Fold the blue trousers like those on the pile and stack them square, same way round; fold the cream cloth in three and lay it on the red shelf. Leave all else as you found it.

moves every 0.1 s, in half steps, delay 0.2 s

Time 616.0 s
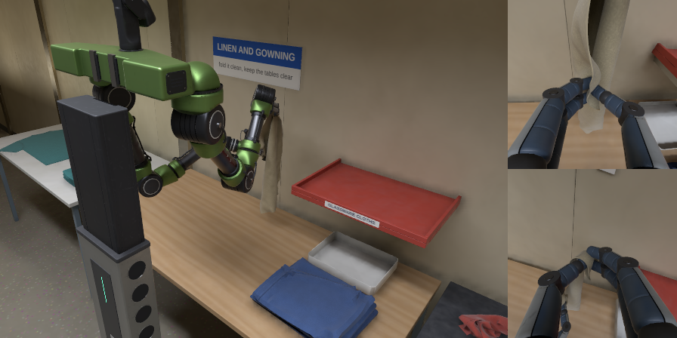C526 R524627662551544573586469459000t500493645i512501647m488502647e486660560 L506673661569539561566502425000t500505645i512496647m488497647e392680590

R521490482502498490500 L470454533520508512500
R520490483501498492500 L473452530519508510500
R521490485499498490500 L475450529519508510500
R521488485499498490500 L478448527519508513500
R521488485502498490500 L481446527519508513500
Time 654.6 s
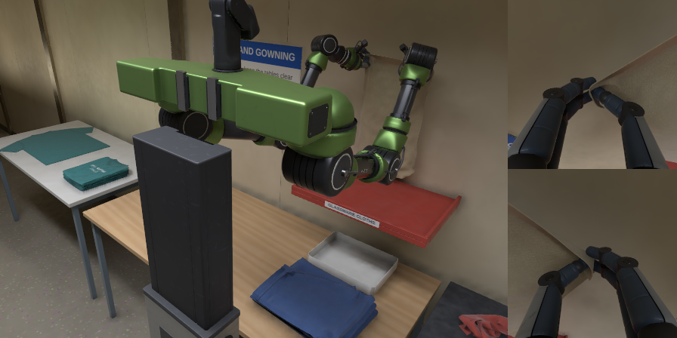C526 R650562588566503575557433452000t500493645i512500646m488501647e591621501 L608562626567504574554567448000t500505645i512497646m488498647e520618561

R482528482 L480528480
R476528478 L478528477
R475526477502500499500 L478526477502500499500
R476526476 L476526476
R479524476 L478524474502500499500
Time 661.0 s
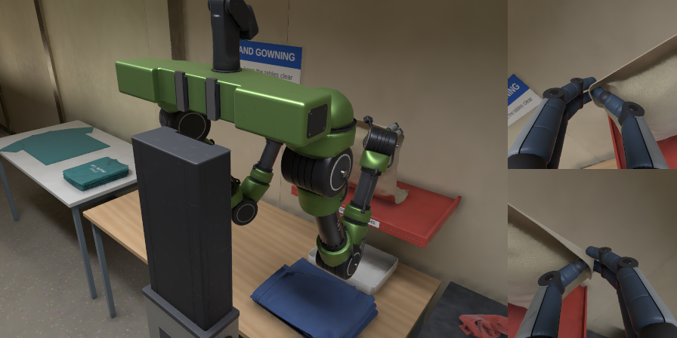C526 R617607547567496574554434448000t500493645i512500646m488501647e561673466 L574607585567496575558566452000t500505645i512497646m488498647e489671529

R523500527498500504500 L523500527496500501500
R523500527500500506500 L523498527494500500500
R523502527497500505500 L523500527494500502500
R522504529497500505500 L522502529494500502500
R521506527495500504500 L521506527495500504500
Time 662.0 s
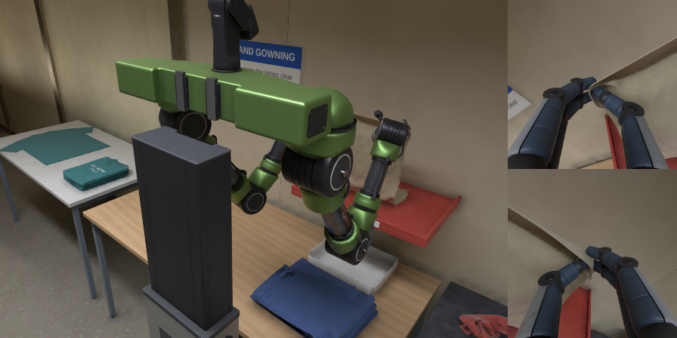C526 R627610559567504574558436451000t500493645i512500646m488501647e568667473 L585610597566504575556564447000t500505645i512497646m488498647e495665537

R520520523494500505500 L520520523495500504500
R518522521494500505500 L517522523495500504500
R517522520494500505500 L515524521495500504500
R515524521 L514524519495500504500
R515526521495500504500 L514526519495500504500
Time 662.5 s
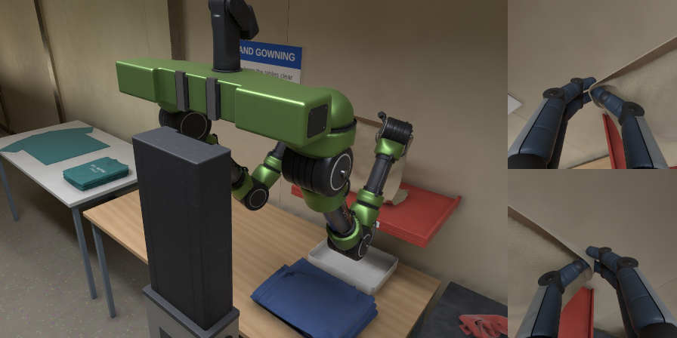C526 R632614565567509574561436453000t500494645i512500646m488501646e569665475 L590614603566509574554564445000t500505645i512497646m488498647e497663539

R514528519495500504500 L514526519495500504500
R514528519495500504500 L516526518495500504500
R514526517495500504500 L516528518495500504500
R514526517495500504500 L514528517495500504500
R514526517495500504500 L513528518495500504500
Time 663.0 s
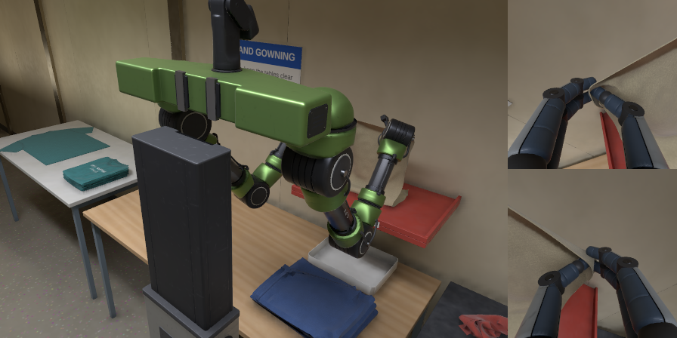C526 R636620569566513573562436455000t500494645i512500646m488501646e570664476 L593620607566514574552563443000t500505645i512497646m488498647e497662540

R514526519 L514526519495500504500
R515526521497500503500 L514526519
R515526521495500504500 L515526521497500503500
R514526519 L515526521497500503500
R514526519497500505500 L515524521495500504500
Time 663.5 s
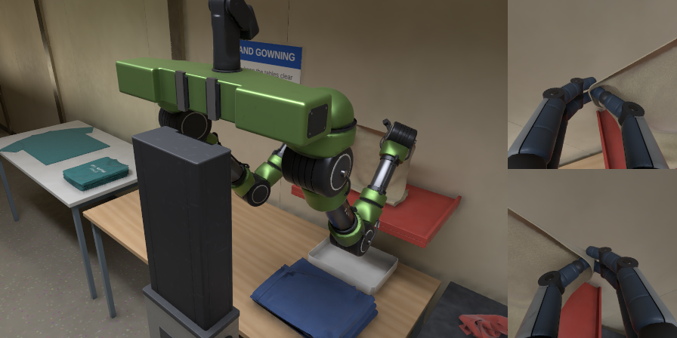C526 R640626573566517573564436457000t500494644i512500646m488501646e571663477 L597626611565517574550563441000t500505645i512497646m488498647e498661542

R516526518t500526484 L516526518
R516526518497500503500 L516526518495500504500
R516526518495500504500 L516526518
R516524518 L513522518497500503500
R513520518497500503500 L512522516497500503500
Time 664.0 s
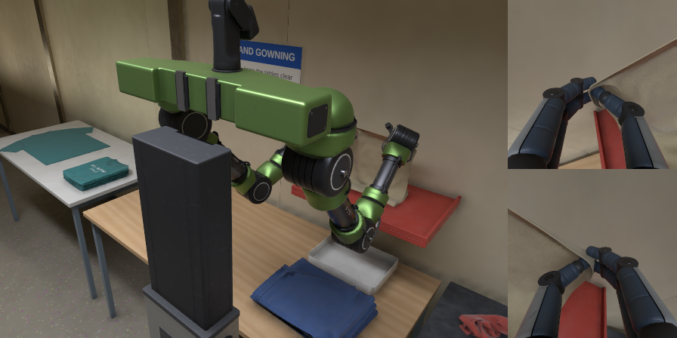C526 R643632578565521573566437459000t500494644i512500646m488501646e572662479 L601632616565521573549563439000t500505645i512497646m488498647e500659544

R509516513 L509516513497500503500
R505512509497500503500 L508514509
R503506503498500501500
hold
R499500498
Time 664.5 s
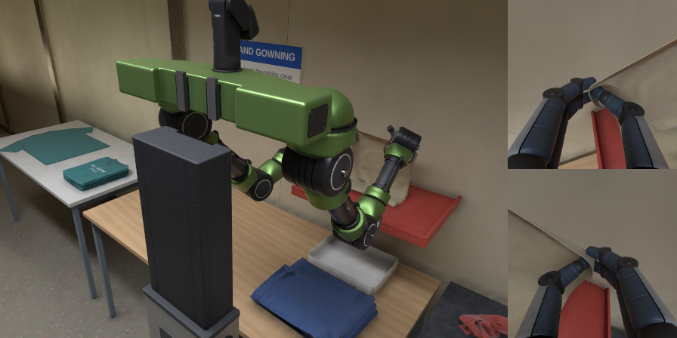C526 R646636581565524572567438460000t500494644i512500646m488501646e574660480 L604637619564524573548562438000t500505645i512497646m488498647e500658545

hold
hold
L497498500
hold
hold
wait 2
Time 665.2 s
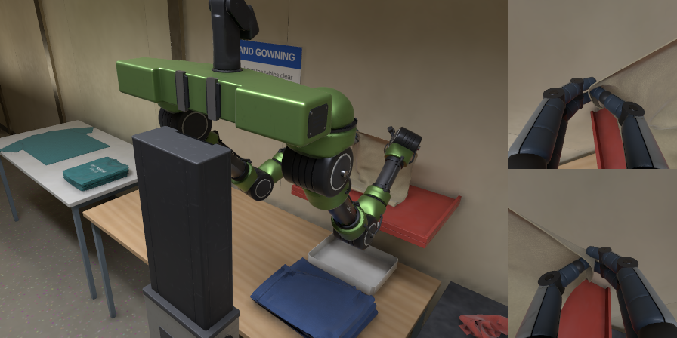C526 R646637581565524572567438460000t500494644i512500646m488501646e574660480 L604637619564524573548562438000t500505645i512497646m488498647e501658545

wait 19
R498500501 L498500501
R501504504 L502504506498502501500
R505508509498500501500 L506508510
R510510512 L510512515500502503500
R513514515497500500500 L514514517500502503500
R514518517497500500500 L514518519498502504500
R513520518496502501500 L514518519
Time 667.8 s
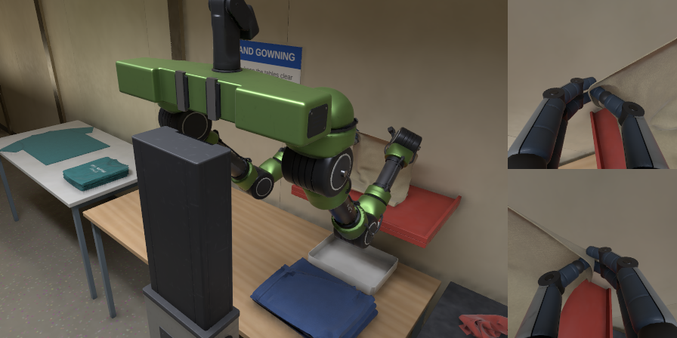C526 R648638583565525572568438461000t500494644i512500646m488501646e575659481 L606639621565525572546562437000t500505645i512497646m488498647e502656546

R512520516 L514520519498502504500
R512520516496502501500 L514520519498502504500
R512522516496500501500 L514522519498504504500
R512522516496500501500 L514522519498504504500
R509524513494502502500 L512524516498504507500
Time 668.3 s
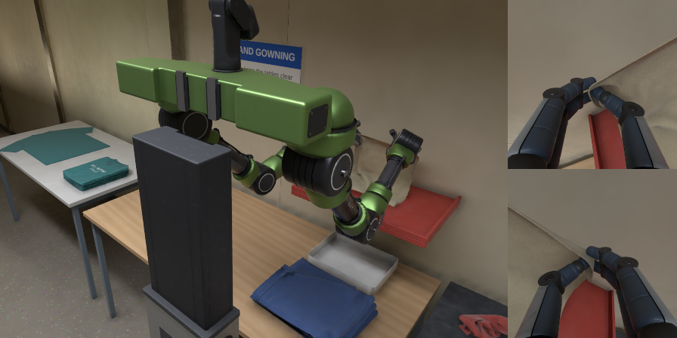C526 R651643587565527571568437462000t500494644i512500646m488501646e576657483 L609643626565528571544563436000t500505645i512497646m488498647e504653549

R501524504493502501500 L504524507498504507500
R493522495490500501500 L495522497499504508500
R484516485 L484516485498504507500
R476510478493498501500 L476512478498502507500
R472508474 L473508475500502506500
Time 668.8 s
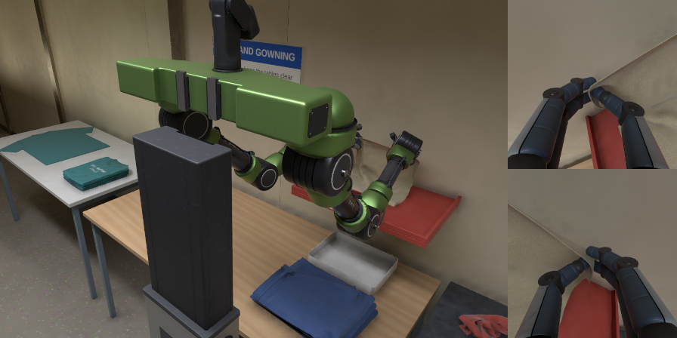C526 R652649589565531569568436465000t500494644i512500646m488501646e576656484 L611649628566532569539564434000t500505645i512497646m488498647e504652550

R474510473494500500500 L474510473500500506500
R475514474494500500500 L475512474500500506500
R478516477494498500500 L476516476500502506500
R479522479493498501500 L479522479500502506500
R480522480 L480522480500502506500
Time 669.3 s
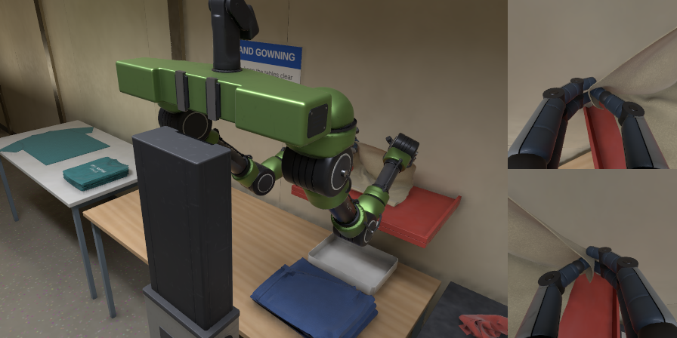C526 R647651584565534568568435468000t500494644i512500646m488501646e573660481 L606651623565535568535565433000t500505645i512497646m488498647e501656547

R480524480494500500500 L480524480500502506500
R480524480494500500500 L480524480500500506500
R480524480494498500500 L480526480500500506500
R480526480 L480526480500502506500
R482526482496498501500 L482526482500502506500
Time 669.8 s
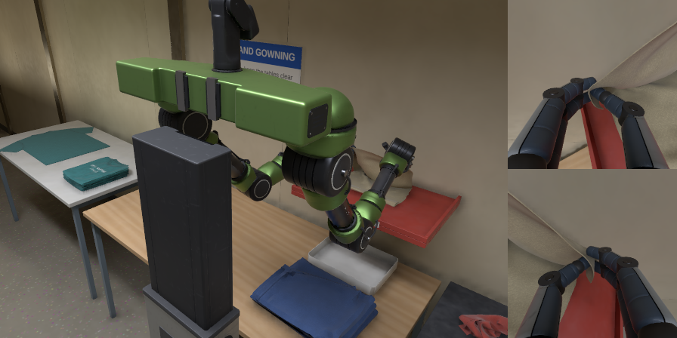C526 R644656580564537567569433471000t500494644i512500646m488501646e570664478 L602656619564538567532566432000t500505645i512497646m488498647e498660544

R482526482494498500500 L482526482500502506500
R482526482494498500500 L482526482
R480524480494498500500 L482524482500502506500
R480524480494500500500 L479524481500502506500
R480524480494498500500 L479522481501502507500
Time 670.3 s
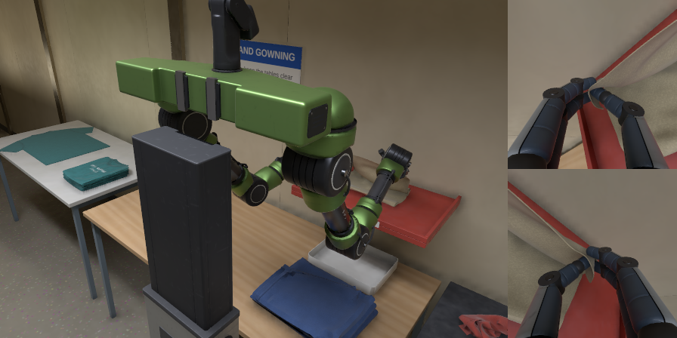C526 R640662576563540567569432475000t500494644i512500646m488501646e567667474 L599662615563540566529567432000t500505645i512497646m488498647e495663542

R480524480494498500500 L479524481501502507500
R480524480493498501500 L480524480501502507500
R482522482493498501500 L482522482500502506500
R484520482493498501500 L483520483498502507500
R487516485494498500500 L485518486
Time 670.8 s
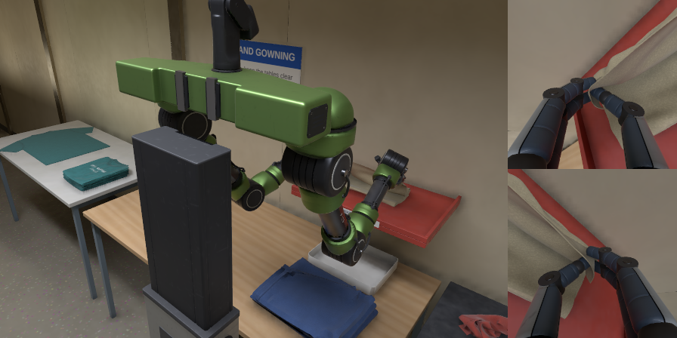C526 R636668572562543566570431479000t500494644i512500647m488501646e564669471 L595667612562543565524569432000t500505645i512497646m488498647e492666539

R490512488494498500500 L488512489500502506500
hold
hold
hold
hold
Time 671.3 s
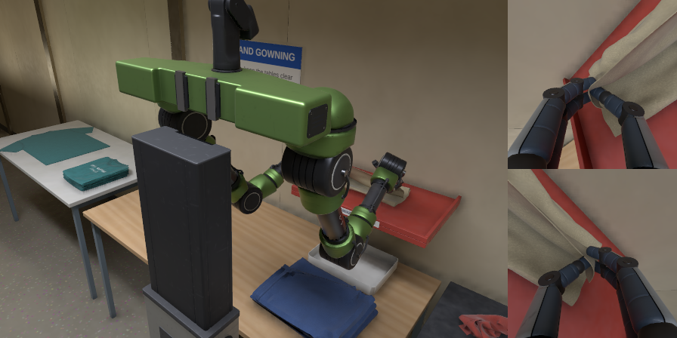C526 R635671570561545565570431482000t500494644i512500647m488501646e563670470 L593671610562546564521569431000t500505645i512497646m488498647e491667538

R497498497 L497498497
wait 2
R496500495 L495502497
R493504495 L493504495
R492508494497500500500 L492508494500500503500
R489510491 L489510491
R490512488494500500500 L487512488500502506500
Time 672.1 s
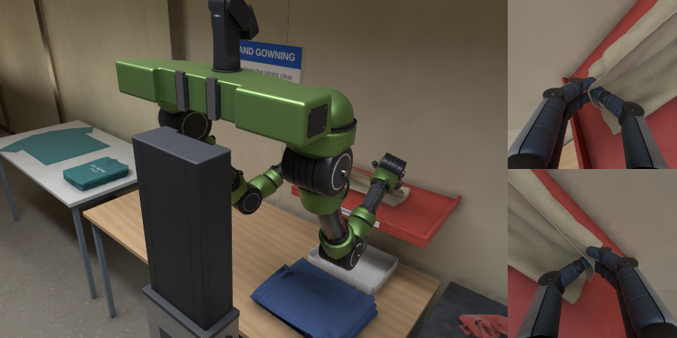C526 R634672569561546565570431483000t500494644i512500647m488501646e562671470 L592671609561546564521569431000t500505645i512497646m488498647e490668537

R487514485 L485514486
R487512485494498500500 L485512486500502506500
R486512483494498500500 L485514486
R487512485494498500500 L485512486501502504500
R486514483494498500500 L484514485501502504500
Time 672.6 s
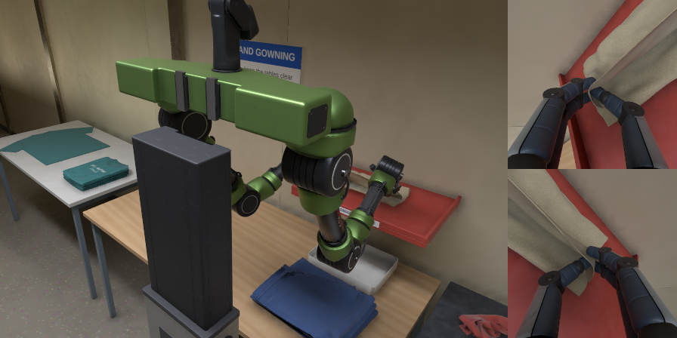C526 R632674567561548563570430486000t500494644i512500647m488501646e560672468 L590674607560548563518570430000t500505645i512497646m488498647e489669536

R487514485 L485512486501502504500
R487510485496498498500 L487512488501502504500
R490506488 L488508489501502504500
R492506491 L489506491
R495504494
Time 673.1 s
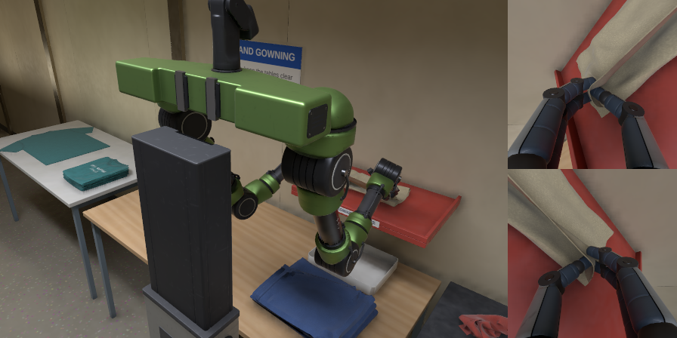C526 R629677564560550563570429489000t500494644i512500647m488501646e559674466 L587677604560550563514571431000t500505645i512497646m488498647e487671534

hold
hold
L497498500
hold
hold
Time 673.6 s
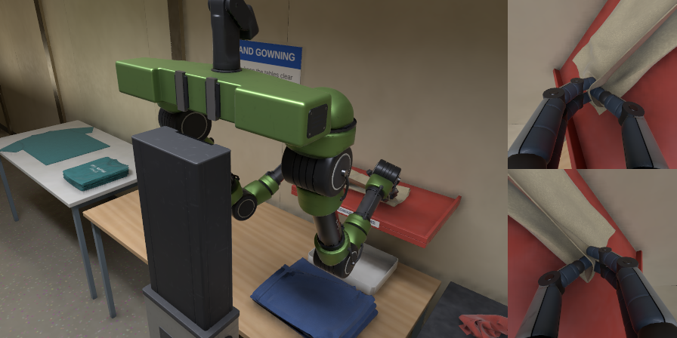C526 R629678563560550563570429489000t500494644i512500647m488501646e558674465 L587678604560550563514571431000t500505645i512497646m488498647e486671533

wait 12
Lm500523487
Rt500519489i500486491m500486491 Lt500480487i500514491m500517490
Rt500502497i500502497m500502497 Lt500497496i500499497m500500496
Rt500488501i500517500m500514500 Lt500513500i500486500m500486499
Rt500484502i500519500m500516500 Lt500517501i500483501m500484500
Rt500482503i500518500m500518501 Lt500518502i500485501m500483501
Rt500492501i500508500m500510501 Lt500508501i500493501m500491501
Ri500502501m500504501 Lt500501500m500497500
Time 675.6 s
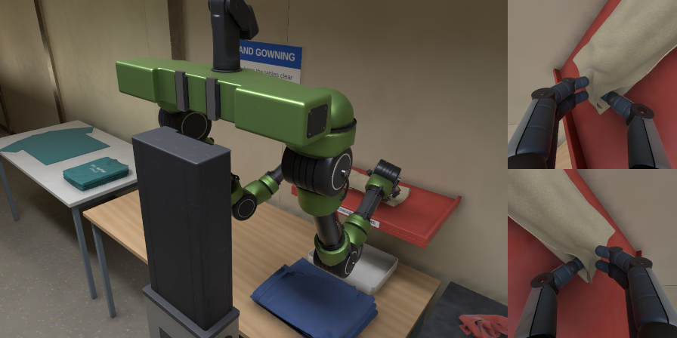C526 R629678563560550563570429489019t500481645i512518646m488516646e558674465 L587678604560550563514571431020t500520645i512482646m488483646e486671534

Rt500501500
Lt500499500m500501500
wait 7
R496498495 L495498497
R495498491 L490498495
R495498485 L485498495
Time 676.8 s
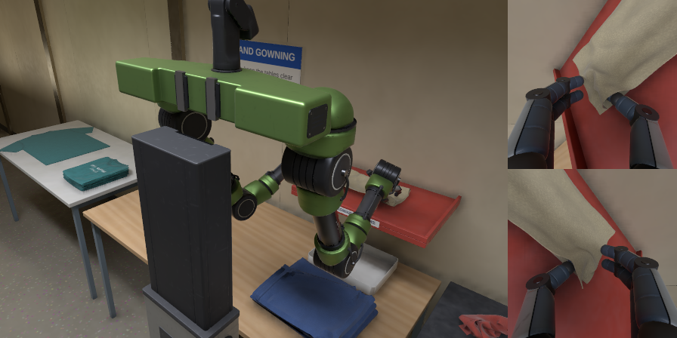C526 R629678563560550563570429489024t500479645i512520647m488520647e558674465 L587678604560550563514571431024t500521645i512480647m488480646e486671533

R494498481 L481498493
R492496475 L477498491
R491498471 L474498488
R490498469 L470498486
R491498471 L471498485
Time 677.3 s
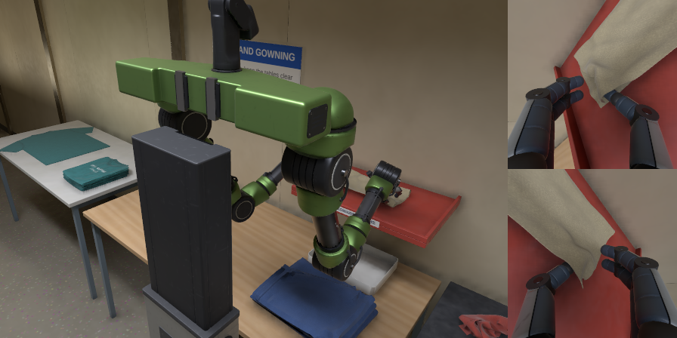C526 R628678559560550563570429489024t500479645i512520647m488520647e557675463 L583678602560550563514571431024t500521645i512480647m488480646e484673532

R491496471 L471496485
R491496471 L471496485
R490494469 L473494487
R488490471 L474492485
R488488474 L474488485
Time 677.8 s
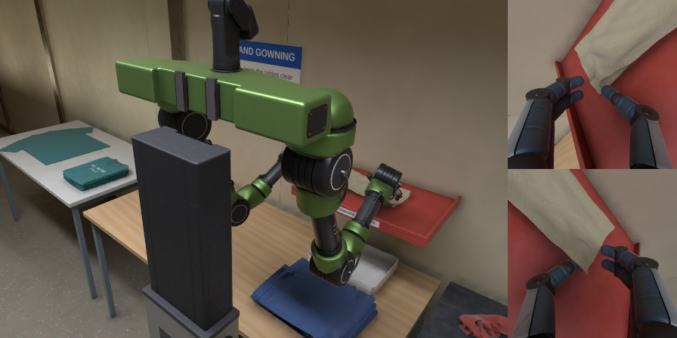C526 R626677554560550563570429489024t500479645i512520647m488520647e554677459 L577677600560550563514571431024t500521645i512480647m488480646e480675529

R488486474 L476486484
R489484475 L476484484
R489482475 L477484486
R489480478 L478480487
R490478479 L481478487
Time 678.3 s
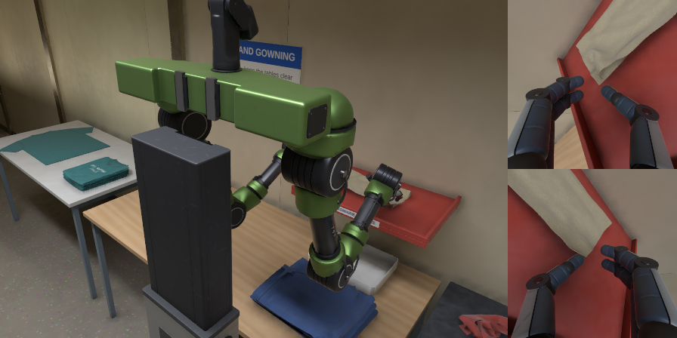C526 R624675548560550563570429489024t500479645i512520647m488520647e553678456 L572675597560550563514571431024t500521645i512480647m488480646e477676528

R490476482 L482476489
R491474484 L484474490
R491472487 L487472490
R491472487 L487472490
R492472488 L488472492
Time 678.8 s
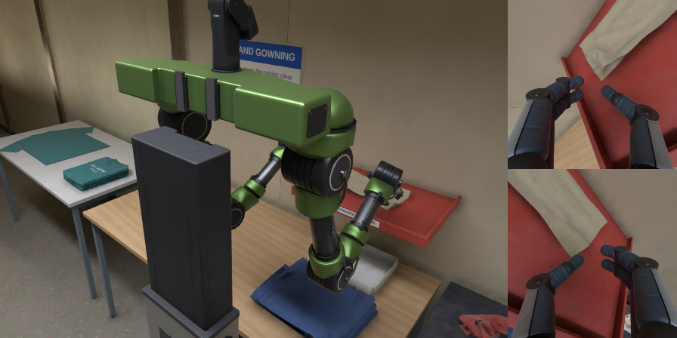C526 R623670545560550563570429489024t500479645i512520647m488520647e552678455 L569670595560550563514571431024t500521645i512480647m488480646e476677527

R492472488 L488472492
R494472490 L491472492
R494474490 L491474492
R495478491 L492478494
R496482493 L493482495
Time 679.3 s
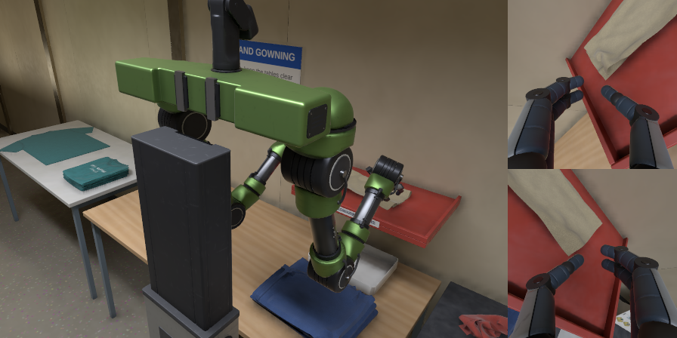C526 R621665543560550563570429489024t500479645i512520647m488520647e554678456 L567665593560550563514571431024t500521645i512480647m488480646e477676528

L495488497
hold
hold
L499498498
hold
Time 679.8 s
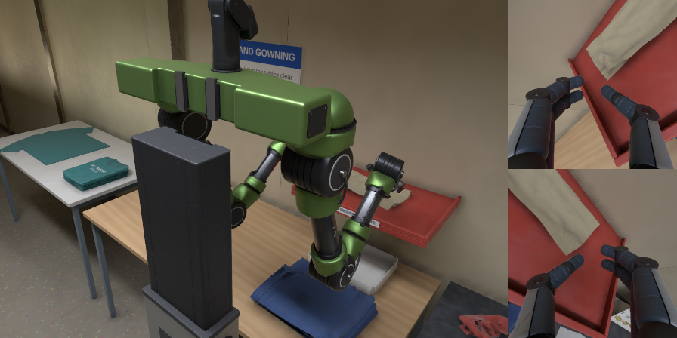C526 R621662542560550563570429489024t500479645i512520647m488520647e554678457 L567662593560550563514571431024t500521645i512480647m488480646e477676528

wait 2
R501498504500502503500t500497500i500502500m500502500
R505498512500504506500t500494500i500506500m500506500
R510498521500506513500m500505500
R514498528502510517500
R519498534503512521500
R523500539502514524500
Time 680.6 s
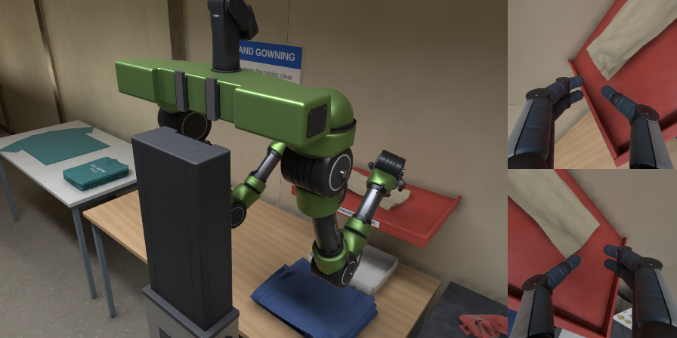C526 R623662545559553561573433487034t500474645i512525647m488525647e557676460 L567662593560550563514571431024t500521645i512480647m488480646e478676528

R524500540504516526500
R525500542502516527500
R524500543502516527500
R524502543502518527500
R522502541504518526500
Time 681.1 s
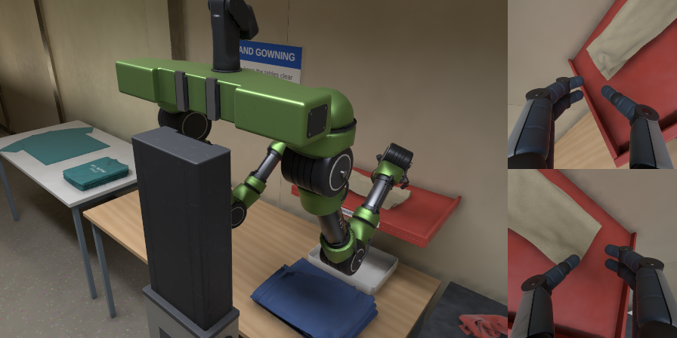C526 R628663554555563555582448477035t500473645i512526647m488525647e565671468 L567662593560550563514571431024t500521645i512480647m488480646e478676528

R522502541505518527500
R522502541505518527500
R524504543504518529500
R524506543500518524500
R522506541499518520500
